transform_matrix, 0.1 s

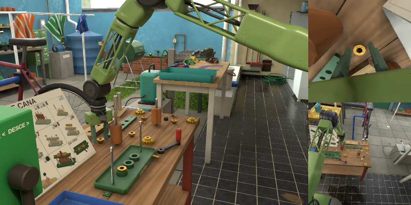R 967 22 14, 0 0 -100, 39 92 0, 48. Base. Camera 252 892 524, 44 -85 -29, -89 -46 0
matrix: -0.923 0.385 -0.002 0.967 0.385 0.923 0.004 0.022 0.003 0.003 -1.000 0.014; gripper: 0.048
base: 0.000 0.000 0.000

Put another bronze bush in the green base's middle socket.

matrix: -0.923 0.385 -0.002 0.967 0.385 0.923 0.004 0.022 0.003 0.003 -1.000 0.015; gripper: 0.008
